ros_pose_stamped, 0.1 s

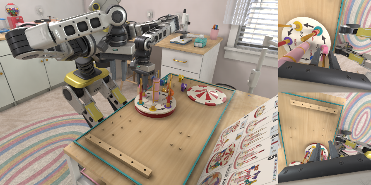R 385 -270 240, 0 0 -100, -93 -38 0, 26. L 347 -55 100, 0 0 -100, -99 14 0, 27. Base. Camera 793 -739 527, -49 72 -50, 83 56 0
right_pose: {position: {x: 0.3850, y: -0.2697, z: 0.2402}, orientation: {x: 0.830, y: -0.557, z: 0.000, w: 0.002}}
right_gripper: {position: 0.0262}
left_pose: {position: {x: 0.3467, y: -0.0555, z: 0.1004}, orientation: {x: -0.655, y: 0.755, z: -0.001, w: 0.002}}
left_gripper: {position: 0.0274}
base: {forward: 0.0000, left: 0.0000, turn_left: 0.000}

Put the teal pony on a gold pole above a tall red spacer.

right_pose: {position: {x: 0.3850, y: -0.2696, z: 0.2403}, orientation: {x: 0.830, y: -0.557, z: 0.000, w: 0.002}}
left_pose: {position: {x: 0.3467, y: -0.0555, z: 0.1144}, orientation: {x: -0.655, y: 0.755, z: -0.002, w: 0.002}}
